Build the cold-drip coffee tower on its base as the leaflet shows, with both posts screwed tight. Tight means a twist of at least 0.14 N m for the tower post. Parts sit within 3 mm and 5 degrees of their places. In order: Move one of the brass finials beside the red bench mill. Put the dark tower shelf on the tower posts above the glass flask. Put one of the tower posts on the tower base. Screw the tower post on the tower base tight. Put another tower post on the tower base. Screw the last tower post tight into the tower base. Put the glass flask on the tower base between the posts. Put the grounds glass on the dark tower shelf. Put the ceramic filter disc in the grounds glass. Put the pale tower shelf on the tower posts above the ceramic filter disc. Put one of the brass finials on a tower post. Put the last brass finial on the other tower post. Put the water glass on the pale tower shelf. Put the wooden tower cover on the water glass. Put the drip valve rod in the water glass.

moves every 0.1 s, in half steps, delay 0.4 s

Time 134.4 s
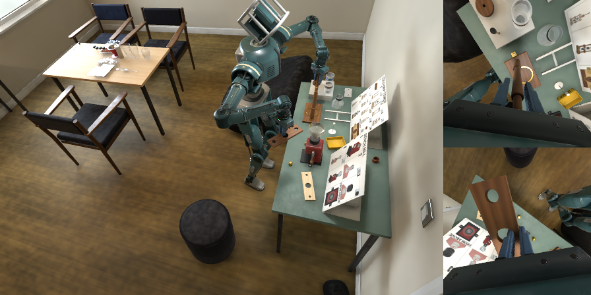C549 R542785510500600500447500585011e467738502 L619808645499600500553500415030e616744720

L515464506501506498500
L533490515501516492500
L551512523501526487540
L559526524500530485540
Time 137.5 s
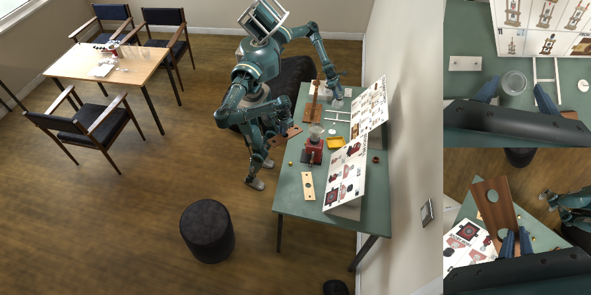C549 R542785510500600500447500585011e467738502 L661842642543587474449499414072e617755716

L500504500
hold
L500500500498500499460
L502500501498500499460
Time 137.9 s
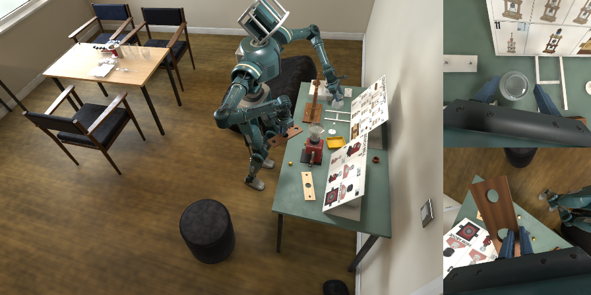C549 R542785510500600500447500585011e467738502 L663850641542587474449499414072e618759712

L500500500500500500460
L500500500500500500460
L500500500500500500460
L499500502500500500490
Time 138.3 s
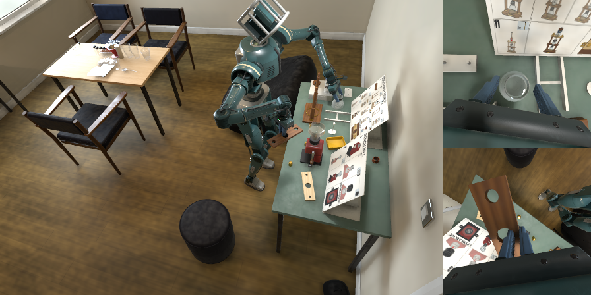C549 R542785510500600500447500585011e467738502 L663850641543586473449499414068e618759713

L499500502500500500490
L500500500500500500490
hold
hold
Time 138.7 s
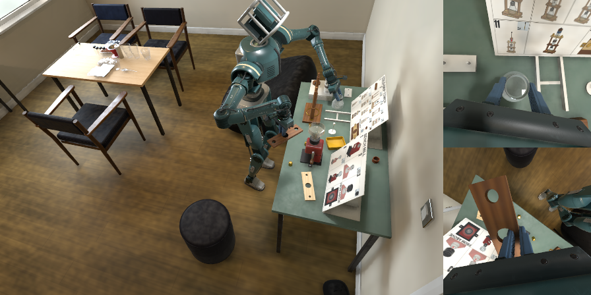C549 R542785510500600500447500585011e467738502 L663850641543586473449499414046e618759713

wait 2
L500486500
L500474500
L500470500
L498474499
L500484500
hold
